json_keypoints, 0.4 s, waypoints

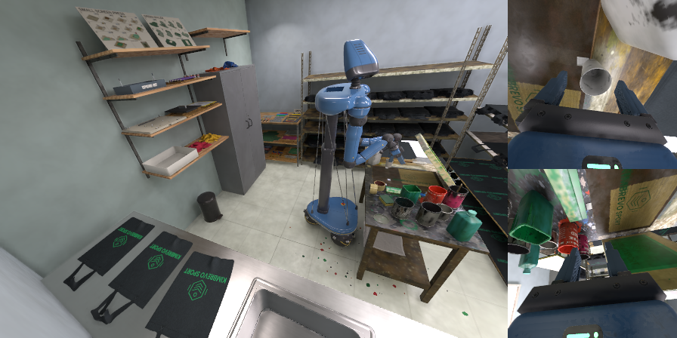R 437 -97 267, 59 0 -81, 0 100 0, 46. L 426 257 94, 0 0 -100, 0 100 0, 88. Base. Camera 47 -1705 1116, -44 73 -52, 89 44 -13
{"right": {"points": [366.1, -97.0, 364.4, 436.9, -129.9, 267.4, 436.9, -63.9, 267.5]}, "left": {"points": [426.3, 257.0, 213.9, 425.9, 311.0, 93.8, 425.6, 202.7, 94.0]}, "base": [0.0, 0.0, 0.000]}

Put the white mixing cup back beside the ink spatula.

{"left": {"points": [428.9, 260.6, 210.0, 418.4, 313.6, 89.9, 438.2, 207.1, 90.0]}, "base": [-0.1, 0.0, 0.000]}
